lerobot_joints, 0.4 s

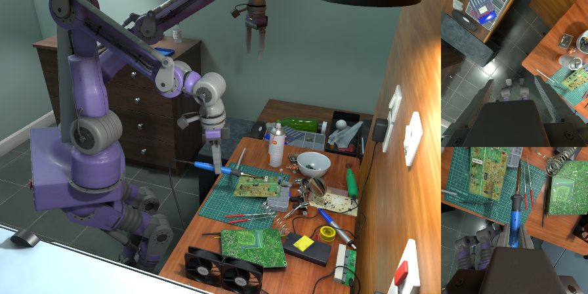R joints 44 -11 111 9 78 -17, 219 -417 157, 8 -5 -100, -48 -88 0, 18. L joints -21 43 51 -4 81 22, 541 -34 328, 0 0 -100, 0 -100 0, 80. Torso joints 225. Camera -138 -1190 763, 36 76 -54, 91 -42 1
{"right_j1.pos": 44.5, "right_j2.pos": -11.4, "right_j3.pos": 111.2, "right_j4.pos": 8.5, "right_j5.pos": 77.6, "right_j6.pos": -16.8, "right_grip.pos": 22, "left_j1.pos": -21.3, "left_j2.pos": 42.8, "left_j3.pos": 51.1, "left_j4.pos": -3.7, "left_j5.pos": 80.6, "left_j6.pos": 21.6, "left_grip.pos": 100, "t1.pos": 224.9}

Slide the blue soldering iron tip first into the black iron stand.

{"right_j1.pos": 41.8, "right_j2.pos": -7.3, "right_j3.pos": 108.9, "right_j4.pos": 6.9, "right_j5.pos": 83.0, "right_j6.pos": 2.4, "right_grip.pos": 0, "left_j1.pos": -21.3, "left_j2.pos": 42.8, "left_j3.pos": 51.1, "left_j4.pos": -3.7, "left_j5.pos": 80.6, "left_j6.pos": 21.6, "left_grip.pos": 100, "t1.pos": 225.0}
